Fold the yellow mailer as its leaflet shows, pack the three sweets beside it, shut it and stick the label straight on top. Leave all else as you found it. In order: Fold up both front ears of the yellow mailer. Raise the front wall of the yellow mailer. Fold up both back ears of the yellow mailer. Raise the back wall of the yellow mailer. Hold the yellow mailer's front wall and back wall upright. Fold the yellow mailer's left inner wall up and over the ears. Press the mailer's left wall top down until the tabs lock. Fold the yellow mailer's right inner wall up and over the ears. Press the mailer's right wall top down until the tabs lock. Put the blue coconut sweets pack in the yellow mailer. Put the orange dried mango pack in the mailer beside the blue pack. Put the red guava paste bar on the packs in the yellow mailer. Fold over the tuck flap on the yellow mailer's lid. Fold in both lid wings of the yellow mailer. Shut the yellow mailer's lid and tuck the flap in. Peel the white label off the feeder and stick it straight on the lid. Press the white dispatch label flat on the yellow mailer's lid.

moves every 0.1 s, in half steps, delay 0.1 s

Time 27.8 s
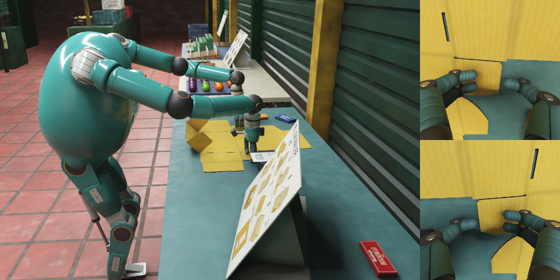C522 R538654590501599512493488599040t500471629i512528630m488528630e473586547 L532653681503599489493512599040t500529630i512472631m488472631e461586713

R498500515t500499501 L502504485
R499502511 L501504489
R499500509t500502500 L500502492t500498500
R498494507t500504500 L500496494t500497500
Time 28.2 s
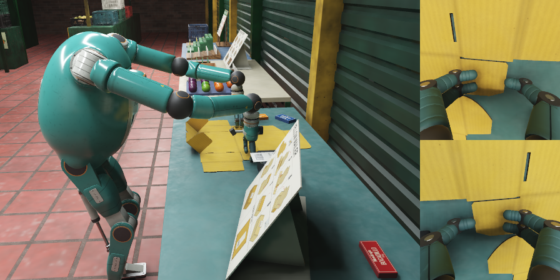C522 R538654592501599512493488599043t500468630i512528630m488528630e474586547 L532653680503599489493511599043t500532631i512472631m488472631e461586712

R500492506 L500494494t500496499
Rt500506499 L500494494t500495498
Rt500506498 Lt500494498
Rt500507498 Lt500493497
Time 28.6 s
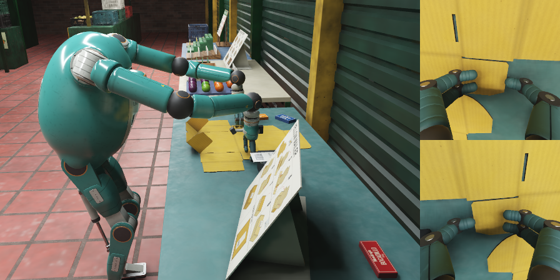C522 R538653592501599512493488599043t500468631i512528630m488528630e474585547 L532652680502599489493512599043t500533631i512472631m488472631e461586712

Rt500507497 Lt500493497
R498490507t500508497 L500492492t500492497
R497476511e504484492 L499476490497500499500t500492497
R497462518504500501500t500508497e506478492 L501462483496500499500t500492497
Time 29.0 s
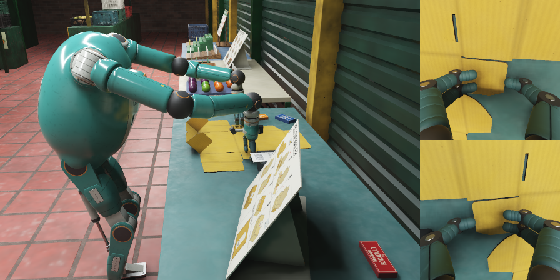C522 R538652592501599512493488599042t500469631i512528630m488528630e474584546 L532651680502599489493512599043t500532631i512472631m488472631e461585713

R497456524506500500500e505482496 L501456477494502500500t500491496
R497454530506498500500t500509496 L501456468494502500500
R497458539 L500460460
R496466547504500501500 L502468453
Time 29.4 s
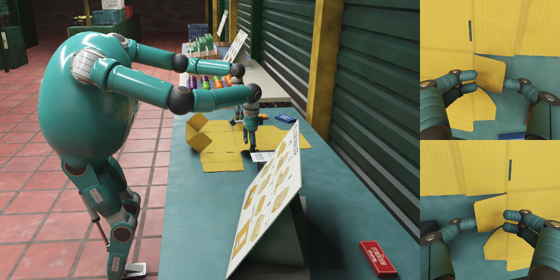C522 R537642595501599514493486599039t500472628i512528630m488528630e475580546 L532641676503599486493514599039t500528628i512472631m488472631e462581714

R496472554t500505500 L502472447t500495500
R495482558t500502501 L502482441498500501500t500497502
R495490564t500500503 L503490436t500500503e516490464
R493500565506498500500t500497503 L505500434494500500500t500502504
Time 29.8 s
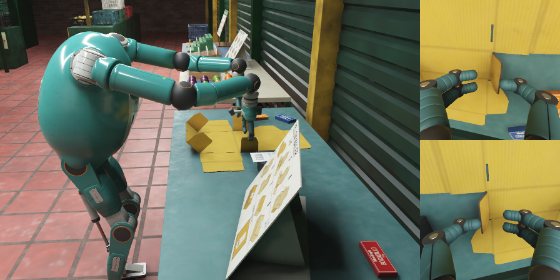C522 R537636606501599516493484599033t500478626i512528630m488528630e477578553 L533636665503599485493515599033t500522626i512472631m488472631e465579707

R494508563515500502500t500496504 L503510436485500498500t500505504
R496520549533500504500t500495504 L503520449466500498500t500506504
R498528534554500504500t500494504 L502530466445500498500t500507503
R499536523556500504500t500495502 L501536477444500496500t500505502
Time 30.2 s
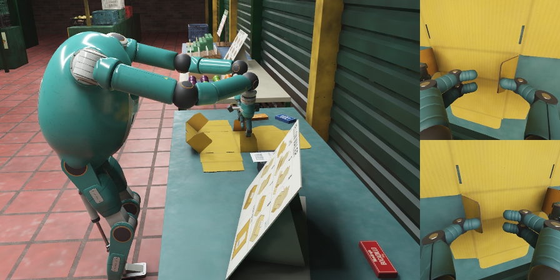C522 R536638618499596527493473596036t500475629i512528630m488528630e477581556 L534637654503596473494527596036t500525629i512472631m488472631e465582704

R498544521542500502500t500496501 L502544479456500495500
R500542521523500499500t500497500 L502542480476500497500t500502500
R500532515506500500500 L500532487496500499500
R500516508497500499500 L501516491
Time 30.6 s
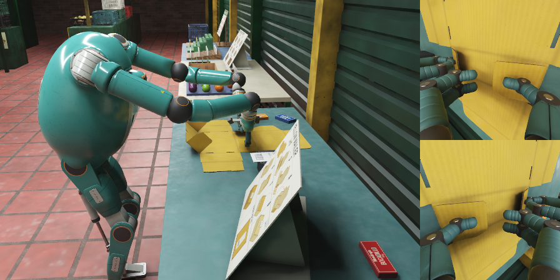C522 R535646623498583556493444583041t500470631i512528630m488528630e472592554 L534646648505583444495556583041t500530631i512472631m488472631e461592705

R499512503t500500499 L499512496
R499490490489500499500 L499490511511500501500
R501458470473500500500t500502499m500499500 L497460530528500504500t500499500i500501500m500501500
R504446453458500498500t500510500i500491500m500491500 L498446547544500505500t500494499i500505500m500505500
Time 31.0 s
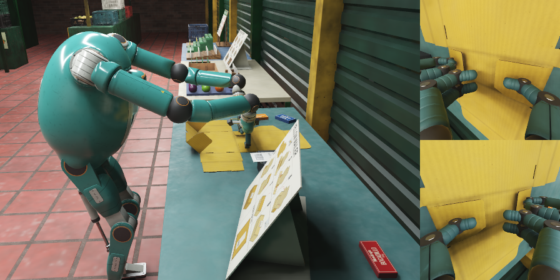C522 R535646622498587549493451587041t500470630i512528630m488528630e474589553 L534645649505587451495550587041t500530630i512472631m488472631e462589706

R501468443448500501500t500503499i500498499m500498499 L494466556553500509500
R502496439443500505500t500508497i500494498m500494498e523448533 L492496561556502512500i500505500m500505500
R506508437444500507500t500513493i500490495m500490495e519454547 L494508563555502514500t500497500i500505500m500505500
R504510453458498507500t500516492i500486494m500487494 L498510547540500513500i500505500m500505500
